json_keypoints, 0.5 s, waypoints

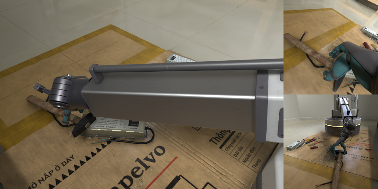R 859 222 74, 25 26 -93, 38 -91 -15, 57, tips 13 11 122, 21 82 123, 4 83 122, -18 142 93, -39 121 81. Camera 325 434 655, 51 -53 -68, -72 -69 0
{"arm": {"points": [828.5, 191.7, 186.0, 844.2, 257.5, 79.6, 873.5, 187.3, 68.3], "thumb": [12.7, 10.6, 121.6], "index": [20.9, 82.1, 122.6], "middle": [4.2, 82.9, 122.5], "ring": [-17.6, 141.5, 92.6], "little": [-38.5, 121.0, 80.6]}}

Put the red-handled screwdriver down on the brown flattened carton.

{"arm": {"points": [833.9, 198.3, 166.5, 849.5, 264.5, 60.3, 879.0, 193.6, 48.8], "thumb": [12.7, 10.5, 121.6], "index": [20.9, 82.3, 122.6], "middle": [4.3, 82.9, 122.4], "ring": [-17.5, 141.5, 92.6], "little": [-38.6, 121.0, 80.4]}}
